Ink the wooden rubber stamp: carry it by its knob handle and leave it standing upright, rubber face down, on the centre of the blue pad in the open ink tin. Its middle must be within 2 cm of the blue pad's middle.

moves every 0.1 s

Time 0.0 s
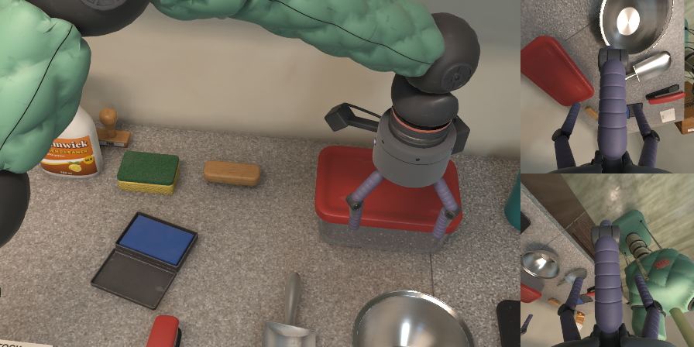C548 R546649273500600500489500401102e479558225 L550660380500600500489500401102e475561355

R499498499 L499498499500500500495
L494500503501498501500
L485504509503495502490
R498499499 L473510519507491503500
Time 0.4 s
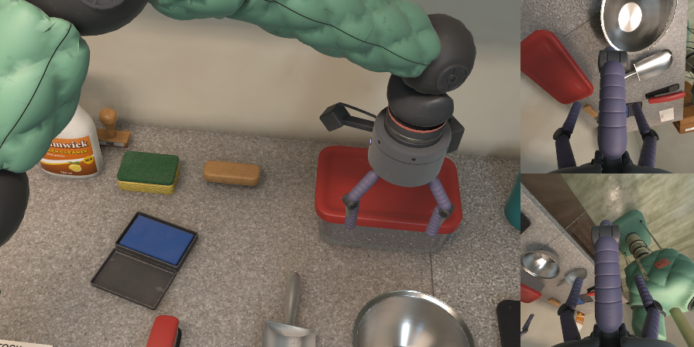C548 R546649273500600500489500401102e479558225 L547661382498600502492502400095e474561355

L462515527510487504488
L454518533512485506500
L450520537513483506495
L448522538513483507500
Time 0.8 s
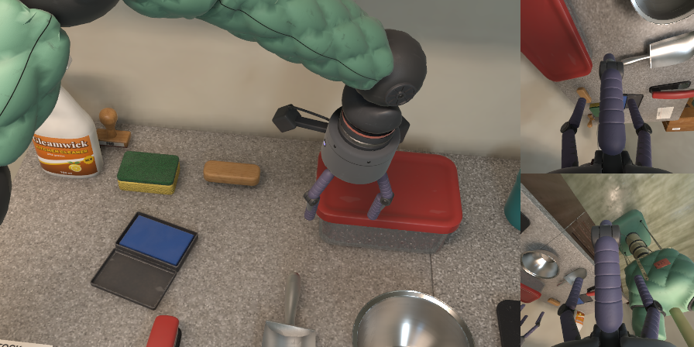C548 R546649273500600500489500401102e479558225 L532668393490599514509515402083e470560356

L447521539513483507495
L447520539513483507500
L447518540513482507495
L447516541513482506500
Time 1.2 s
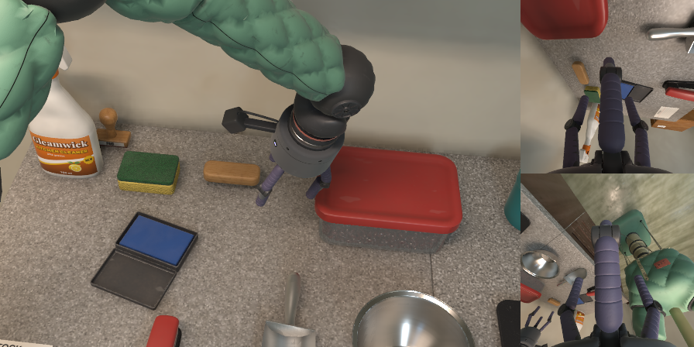C548 R546649273500600500489500401102e479558225 L514675407478594525527530408073e468561359

L446514542513482507495
L446511543513483507500
L446509544513483507496
L447506545514483507500
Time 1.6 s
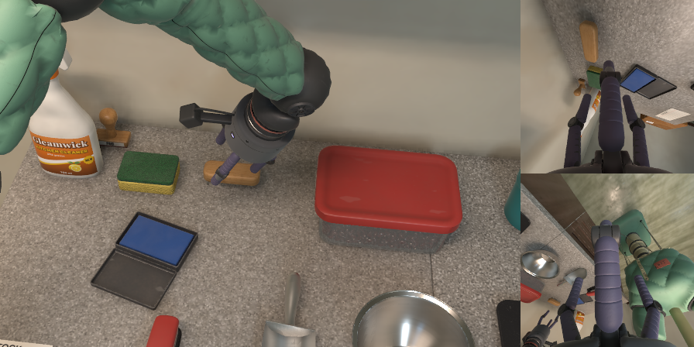C548 R546649273500600500489500401102e479558225 L496680422465588532542545421063e466565364

L447504545514482507495
L447502546514482507500
L447501546513482507495
L448501547513483507500
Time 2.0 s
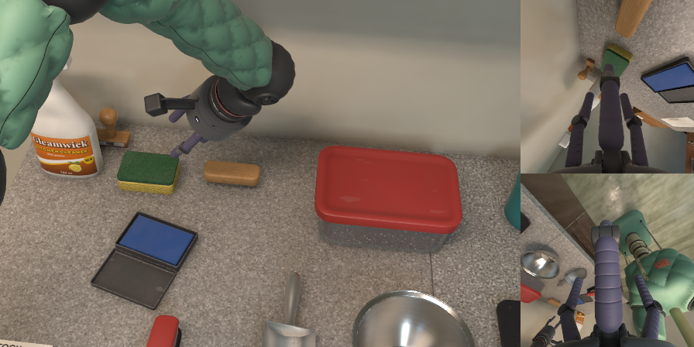C548 R546649273500600500489500401102e479558225 L481681435453581536551558437053e465570370

L447501546513483507500
L447501546513483507500
L447502545513482507500
L450504543512484506500
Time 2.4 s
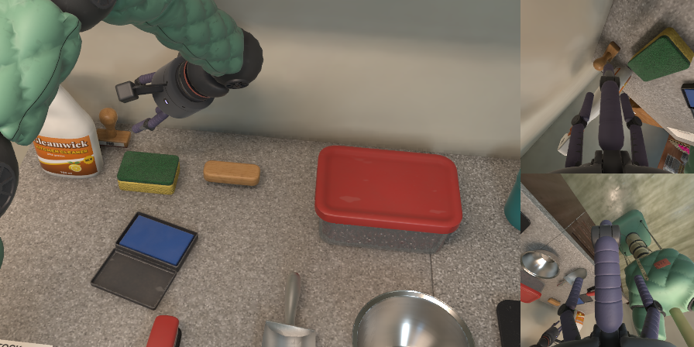C548 R546649273500600500489500401102e479558225 L461683452438570535557571460053e463577378

L454506540510487505500
L462508532507492504500
L471511523
L482510513502499501500
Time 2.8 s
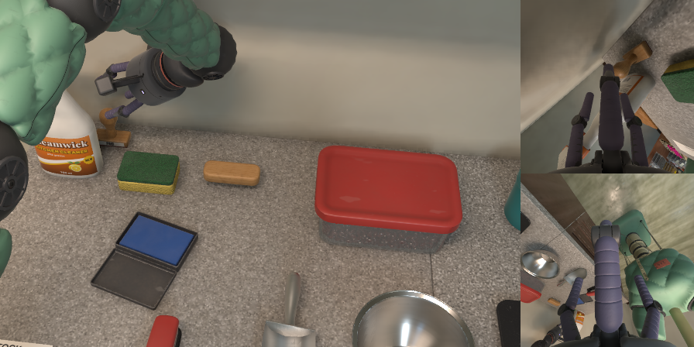C548 R546649273500600500489500401102e479558225 L449686462432565534558576470053e461586385

L490506506
hold
hold
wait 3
L499497498
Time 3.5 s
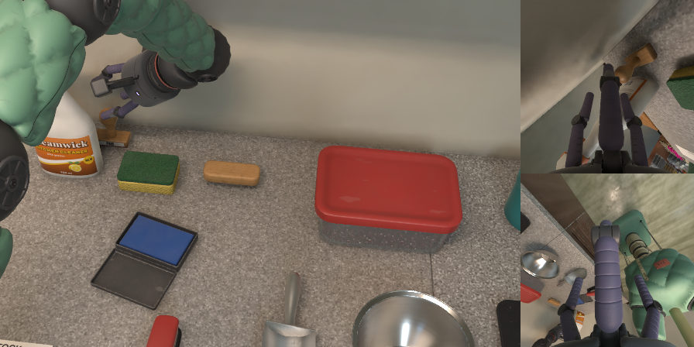C548 R546649273500600500489500401102e479558225 L447688464432564534557577471053e460588386

L498496498
hold
hold
hold
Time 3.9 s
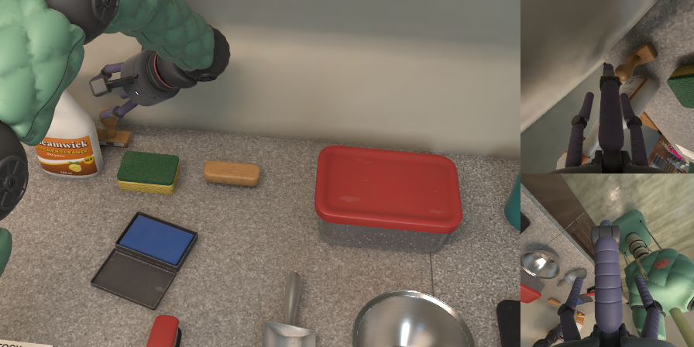C548 R546649273500600500489500401102e479558225 L447687464432564534557577471053e460587386

L497508500
L495517501
L492528502
L490531504
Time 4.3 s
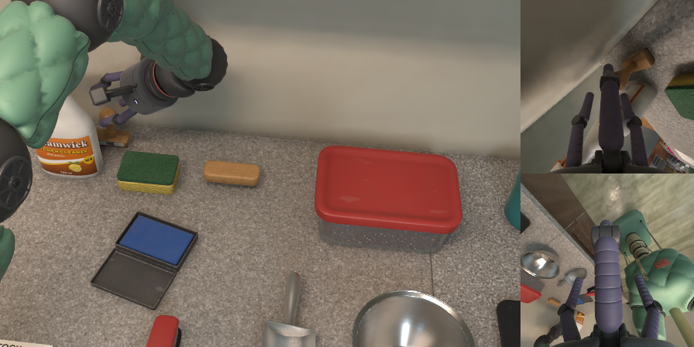C548 R546649273500600500489500401102e479558225 L445694464431564534557576471053e460591388

L490529503
L491521503
L494511501
L496504500
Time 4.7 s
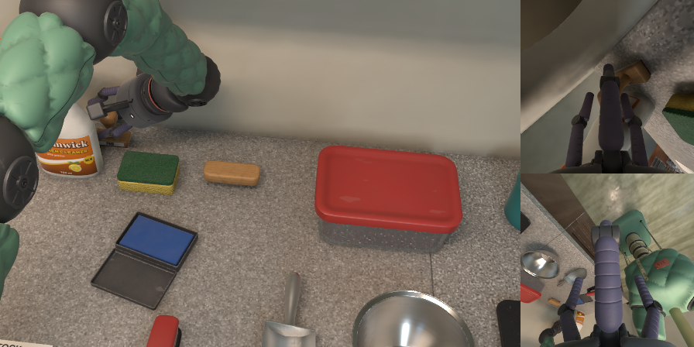C548 R546649273500600500489500401102e479558225 L443701466431564534557577471053e460597390

hold
L499499499500500500460
L499498499500500500460
L499498499500500500460
hold
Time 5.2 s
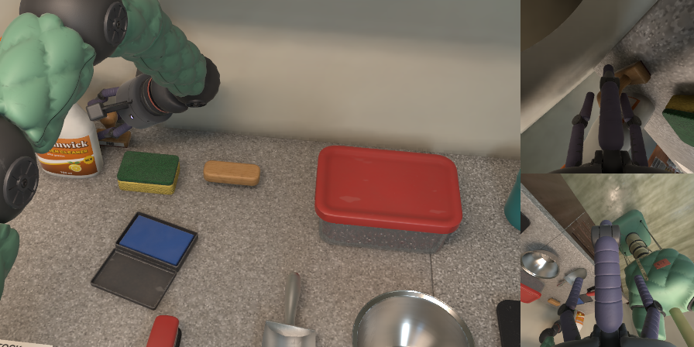C548 R546649273500600500489500401102e479558225 L443702466431564534557577471046e460597391

L499498499500500500460
L499498499500500500462
hold
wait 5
L499490499
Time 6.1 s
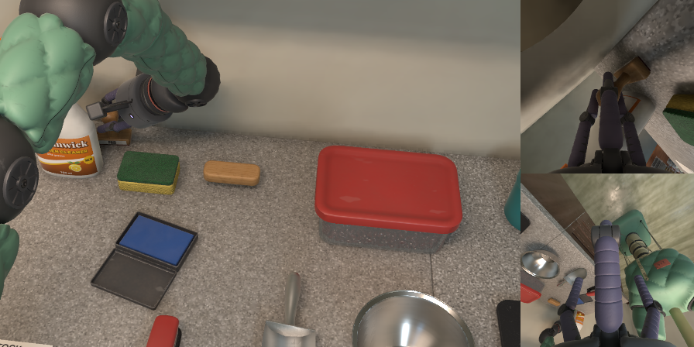C548 R546649273500600500489500401102e479558225 L443701466431564534557577471029e460597391

L500479498
L504464495501501500500
L510456488501503500500
L521461476500505500500
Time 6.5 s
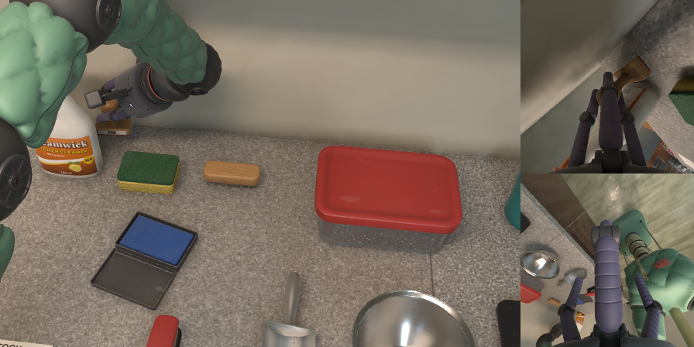C548 R546649273500600500489500401102e479558225 L444692464432564536557577470029e459590387

L530473465500507500500
L534486454500508500500
L532493448500509500500
L527497442499509500500
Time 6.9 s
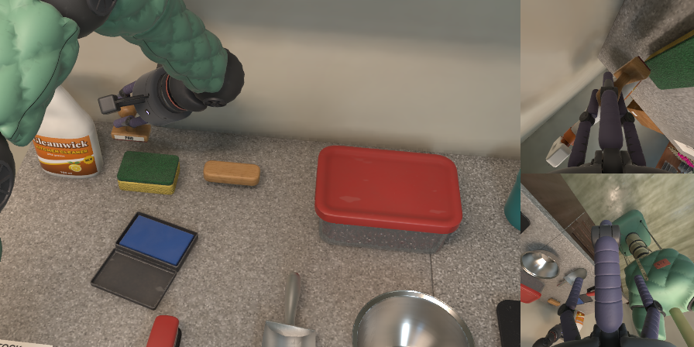C548 R546649273500600500489500401102e479558225 L455686451436564542554577465029e462580379

L521498440499509500500
L517499438500509500500e506481479
L515499438500508500500
L514501438500508500500
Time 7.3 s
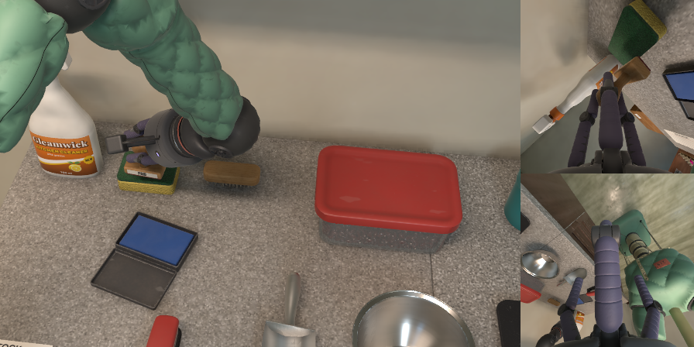C548 R546649273500600500489500401102e479558225 L463686431440564549550577460029e464572370

L513503441500508500500
L511511448499507500500
L508519458499506500500
L505525472
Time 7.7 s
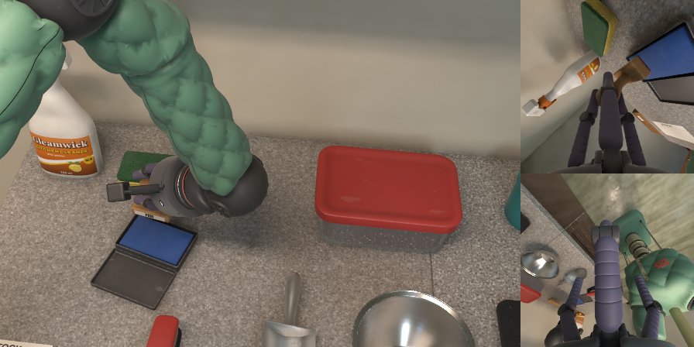C548 R546649273500600500489500401102e479558225 L468689413445564554546577455029e467571365

L502526483
L500521492
L500515496
L499508498
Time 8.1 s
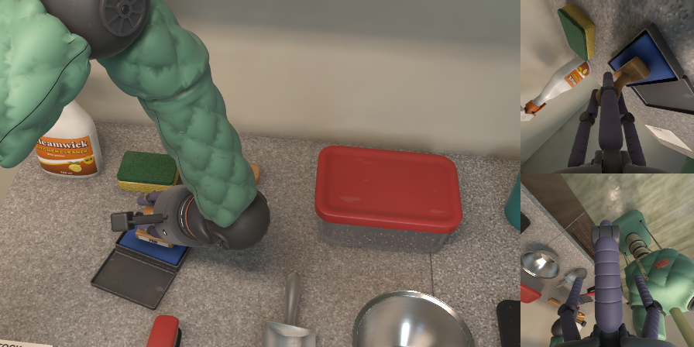C548 R546649274500600500489500401102e479558225 L468697409445564554545577454029e471576367

L499503499
hold
hold
hold
L499499499
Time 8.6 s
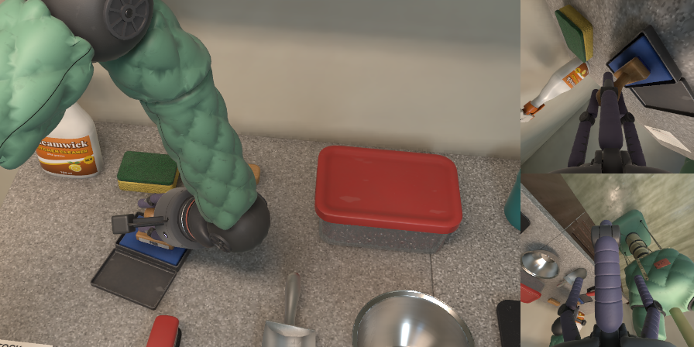C548 R546649273500600500489500401102e479558225 L469698408445564554545577454029e471577368

hold
hold
hold
L499498499
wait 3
L499498499500500500522
hold
hold
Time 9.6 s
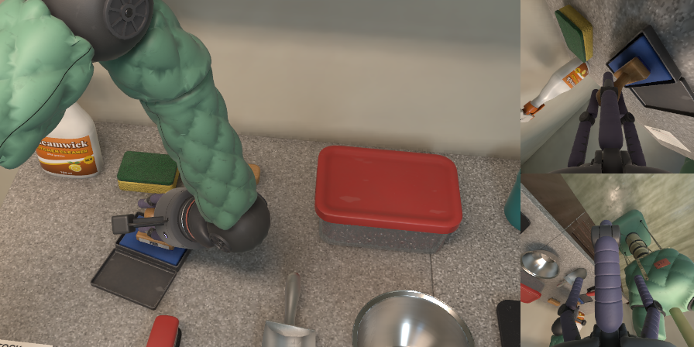C548 R546649273500600500489500401102e479558225 L469698408445564554545577454032e471577368

hold
hold
hold
L500497498500500500513
